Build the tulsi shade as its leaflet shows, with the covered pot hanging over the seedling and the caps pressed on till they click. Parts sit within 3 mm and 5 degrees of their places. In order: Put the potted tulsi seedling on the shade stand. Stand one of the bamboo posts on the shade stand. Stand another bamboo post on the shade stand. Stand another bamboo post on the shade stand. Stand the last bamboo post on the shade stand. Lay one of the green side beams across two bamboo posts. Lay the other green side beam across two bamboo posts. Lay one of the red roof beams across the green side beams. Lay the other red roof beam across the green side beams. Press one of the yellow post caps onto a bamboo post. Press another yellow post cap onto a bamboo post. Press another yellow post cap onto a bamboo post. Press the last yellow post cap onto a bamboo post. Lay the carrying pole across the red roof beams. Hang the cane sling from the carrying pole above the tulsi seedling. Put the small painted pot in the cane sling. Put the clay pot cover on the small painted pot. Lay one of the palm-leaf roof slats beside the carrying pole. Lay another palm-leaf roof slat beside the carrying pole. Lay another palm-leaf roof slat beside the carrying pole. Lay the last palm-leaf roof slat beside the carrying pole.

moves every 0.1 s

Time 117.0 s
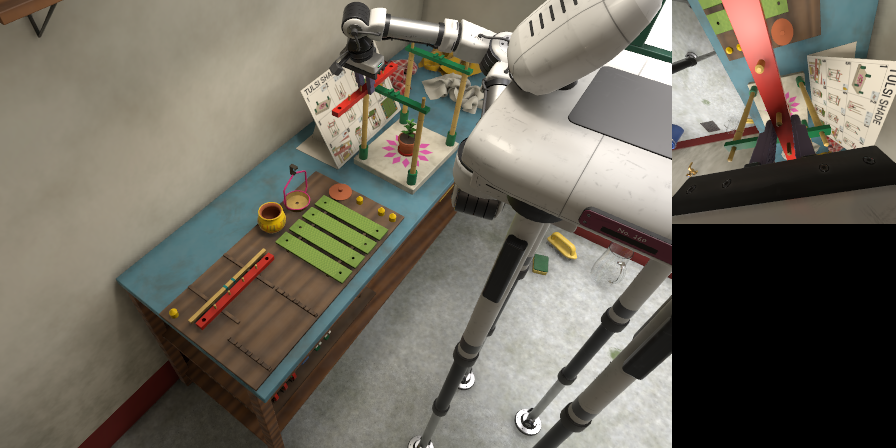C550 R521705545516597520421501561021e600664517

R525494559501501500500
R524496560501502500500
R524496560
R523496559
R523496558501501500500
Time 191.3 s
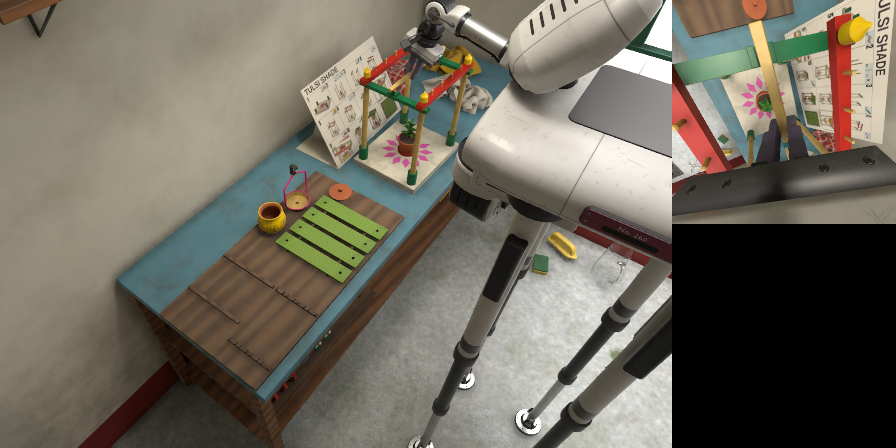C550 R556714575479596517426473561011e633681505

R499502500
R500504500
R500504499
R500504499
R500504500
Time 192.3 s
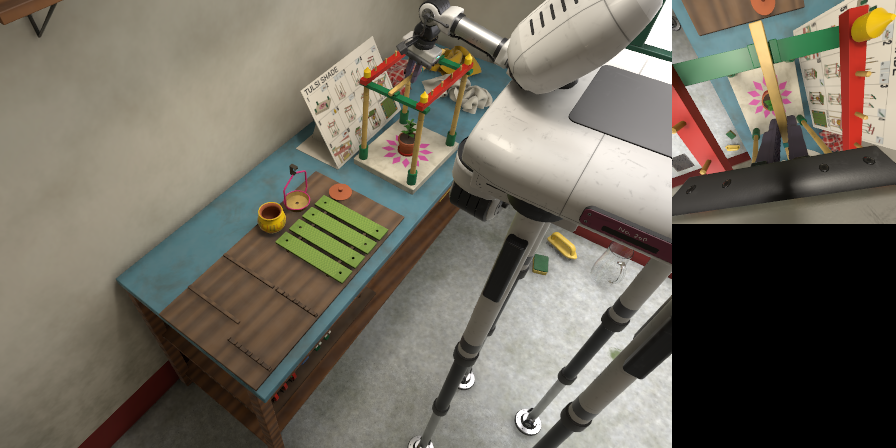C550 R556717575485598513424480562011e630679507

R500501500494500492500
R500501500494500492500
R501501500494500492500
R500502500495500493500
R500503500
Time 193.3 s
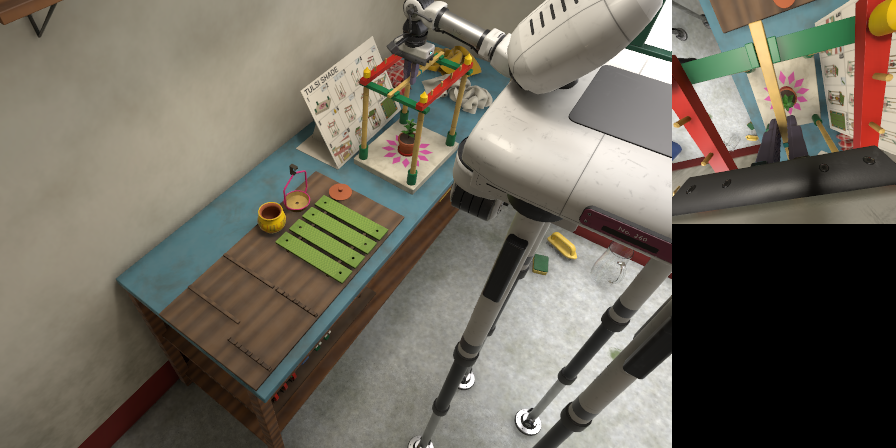C550 R556719574501600500423501563011e620676512

hold
hold
hold
R500501500500500500517
hold
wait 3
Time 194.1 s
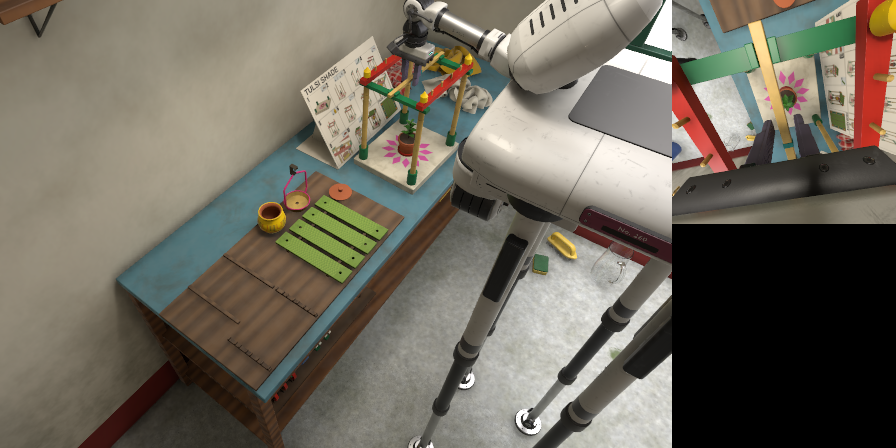C550 R556719574501600500423501563028e620676512

hold
R500494500
R500483500
R500472500
R499465500
R500463500
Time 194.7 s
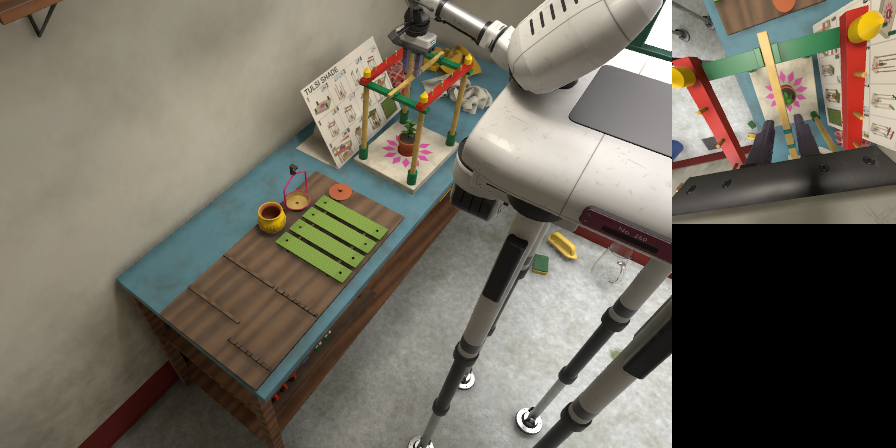C550 R556709574501600500423501563028e619671512

R500465500
R500471500
R499478500
R500487500
R501495500
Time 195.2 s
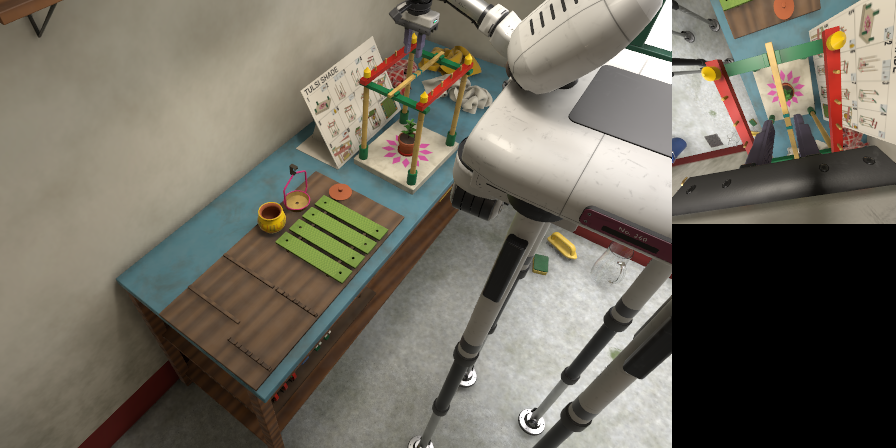C550 R556695574500600500423500563028e615664511

hold
hold
hold
B497498500
B488490500
B475480500
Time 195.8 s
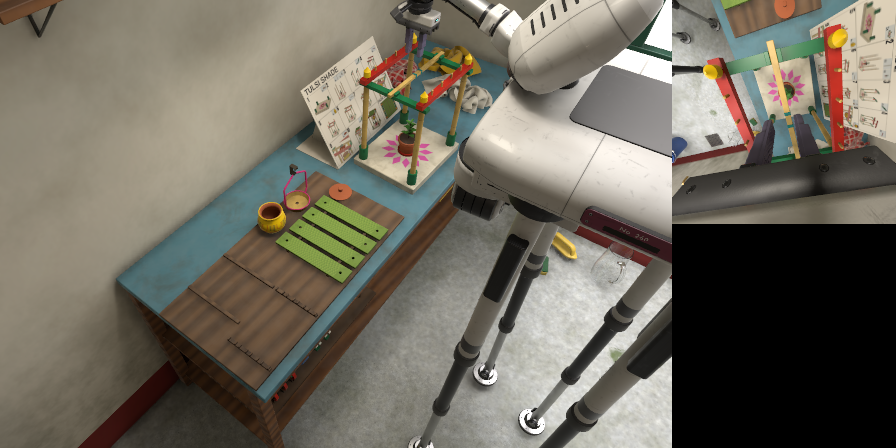C550 R557695574501600500423501563028e617664511

B464472500
B459468501
R500499500 B459467501
R498500500 B464471501
B473479500
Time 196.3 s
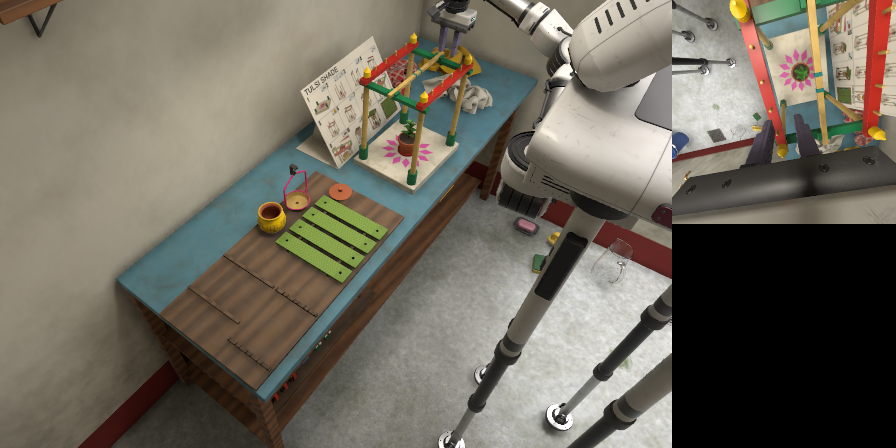C550 R583695575500600500422500563028e642664512

B486489500
hold
hold
hold
hold
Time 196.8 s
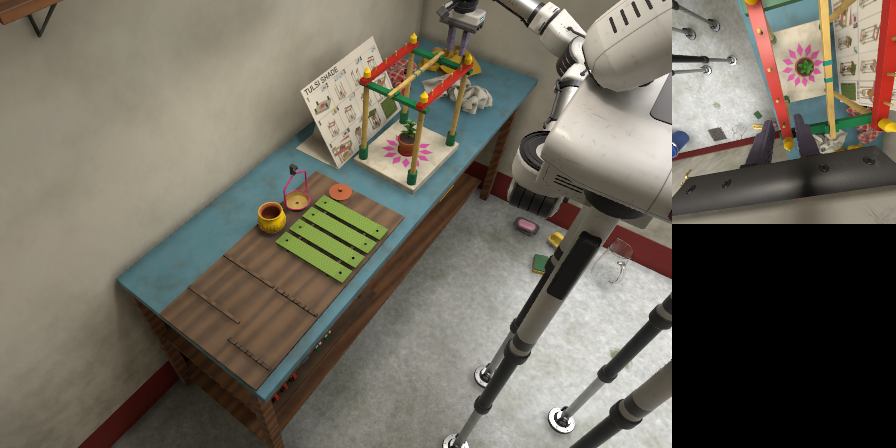C550 R587695575501600500422501563028e647664513

hold
hold
hold
hold
R487504493500500500512
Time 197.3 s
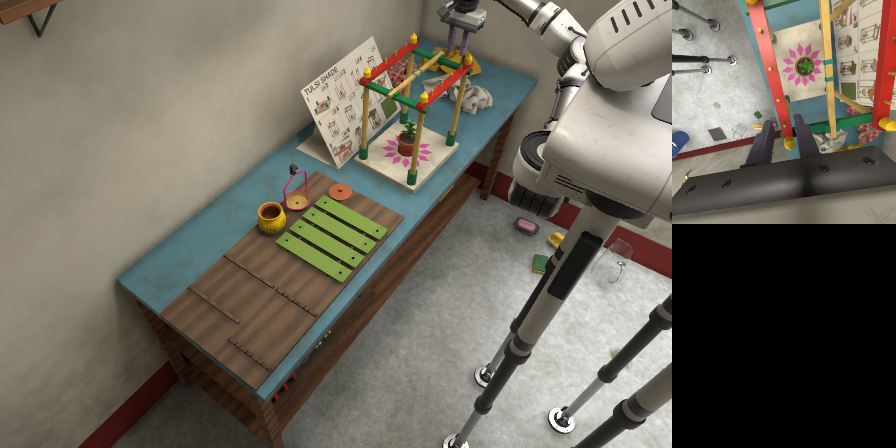C550 R587695575501600500422500563028e647664513

R471509486
R456514479
R448516476500499500500
R444517473
R443518473
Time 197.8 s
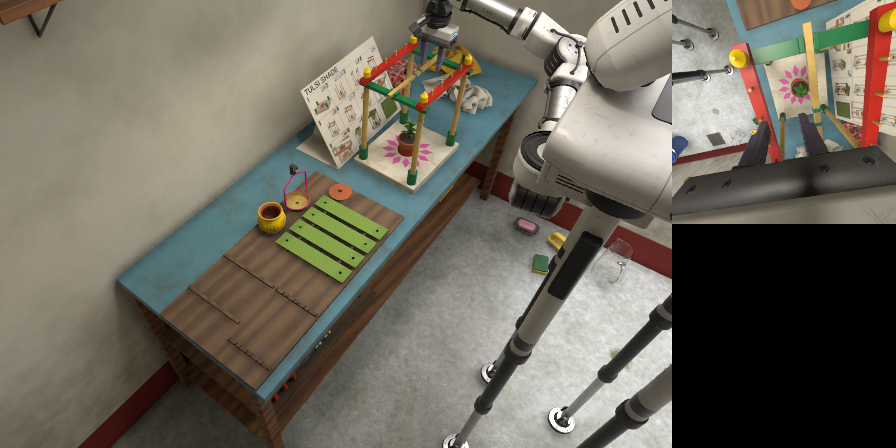C550 R565702565501600500422501562040e639666517

R443518473
R444518473
R444519473500499501500
R444520474
R444523475
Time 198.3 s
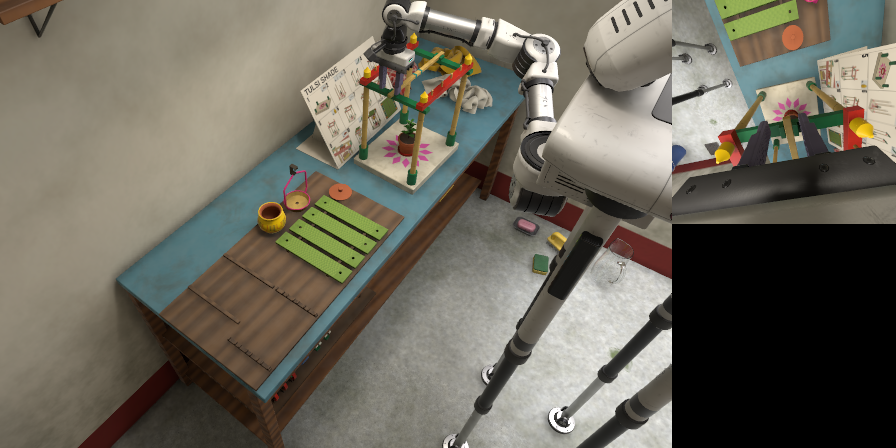C550 R539711552501600500421500562040e620668522

R445524476500499500500
R445526477
R445527478
R446528478
R447529478
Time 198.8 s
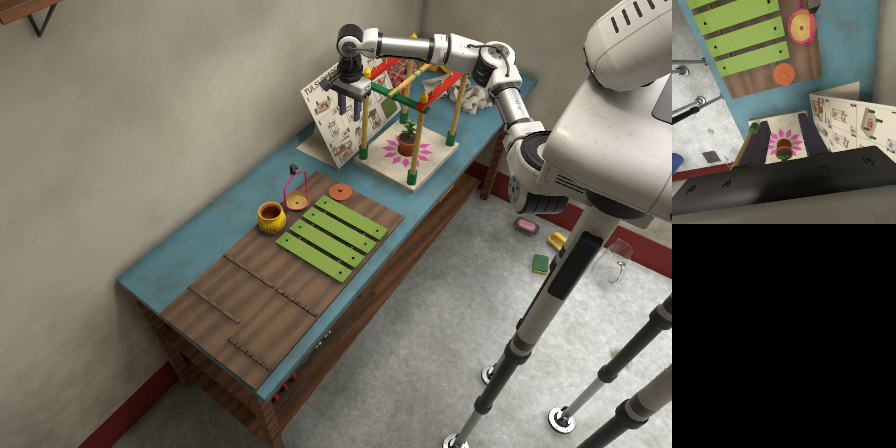C550 R507726538501600500421501561040e596674523

R446529478500499501500
R446529479
R446529479
R447528480
R454527482
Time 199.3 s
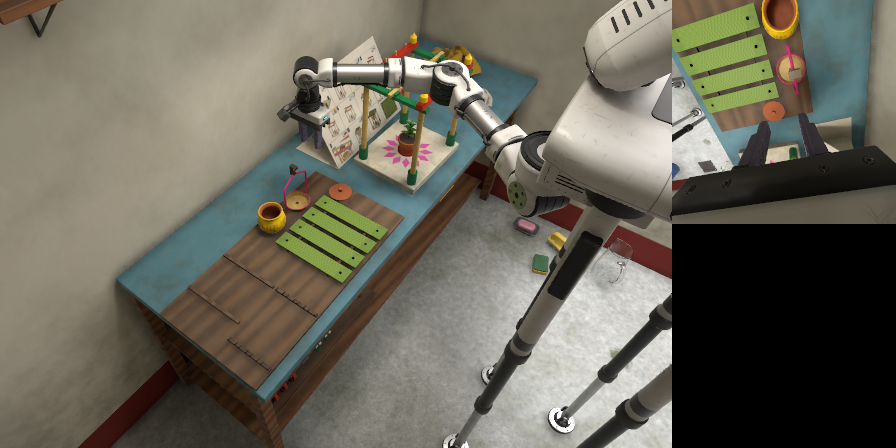C550 R479741526501600500420501561040e568683516

R463525486
R478522492
R489518496
R497511500
R499505501
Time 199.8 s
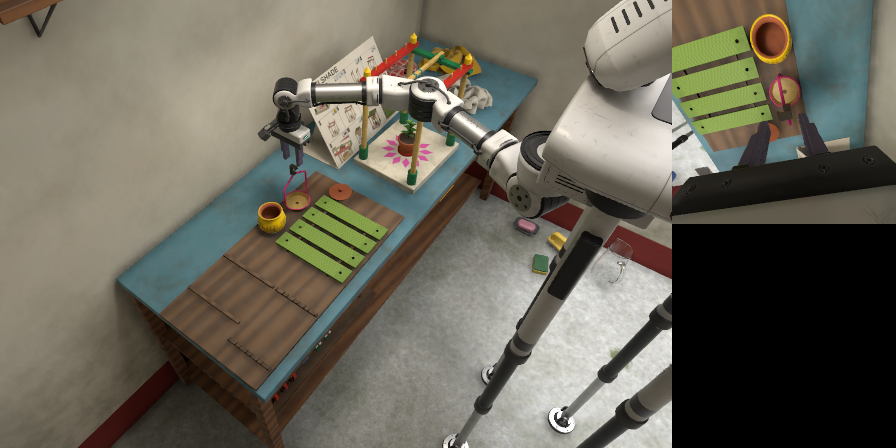C550 R468751522501600500420500560040e557689509

R500501501500499500500
hold
hold
R500508500
R500515499500500501500
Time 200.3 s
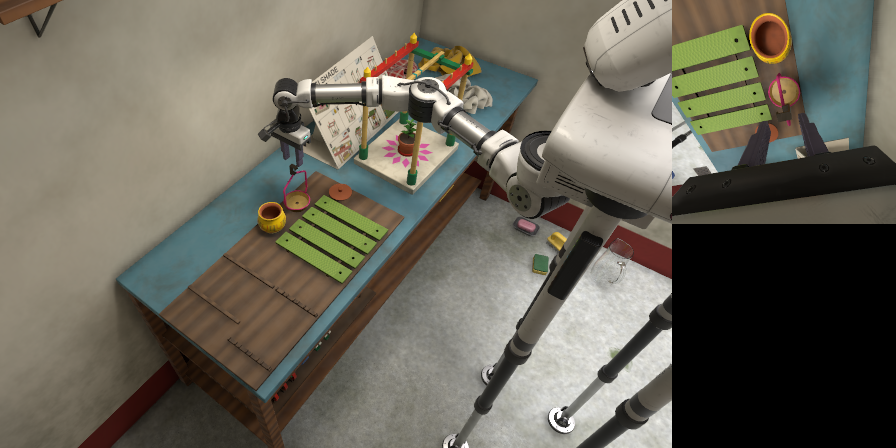C550 R468752522501600500420500560040e557690509

R499517499
R500514500
R500508500
hold
hold
R500500500500500500460
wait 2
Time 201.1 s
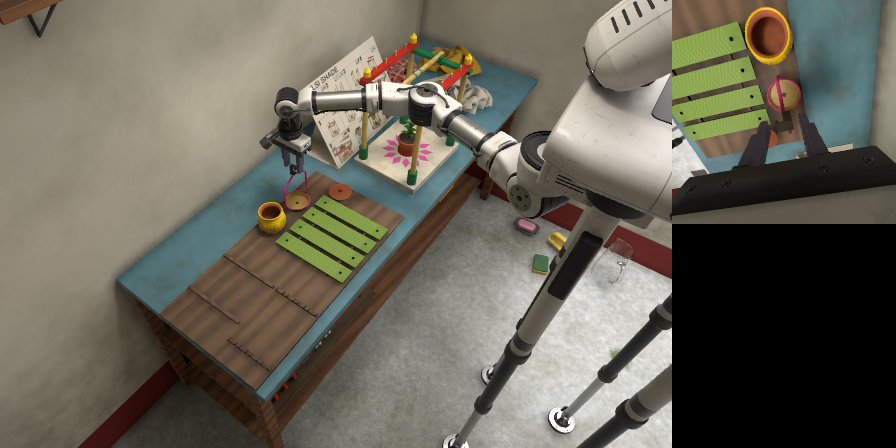C550 R468758522500600500420500560040e558693510

hold
hold
hold
hold
hold
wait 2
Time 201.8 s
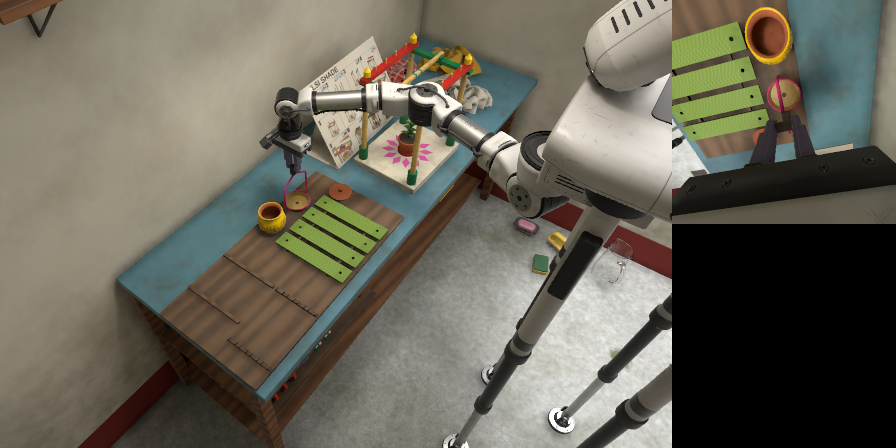C550 R468758522500600500420500560021e558693510

R501486500
R503472500501500501500
R512460502502500503500
R523457504504500505500
R535457507506501508500
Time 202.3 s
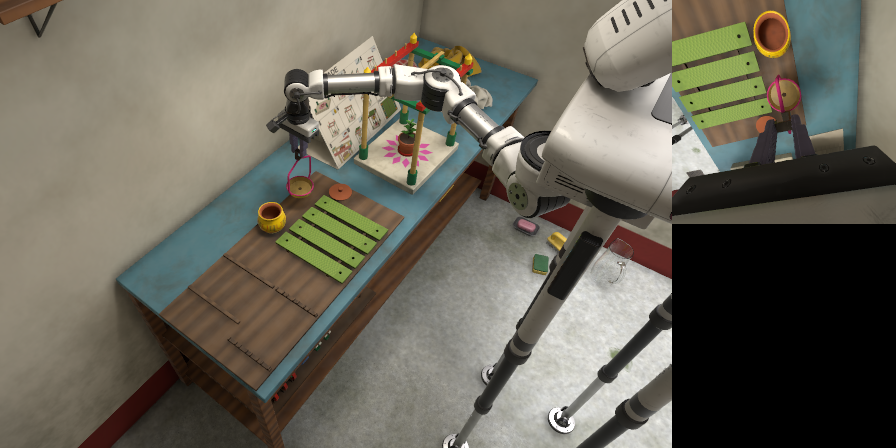C550 R472744523496600504420494560021e566684514

R542458508507501510500
R546459508508501510500
R547459508508500510500
R547459508508500510500
R546458509508501510500
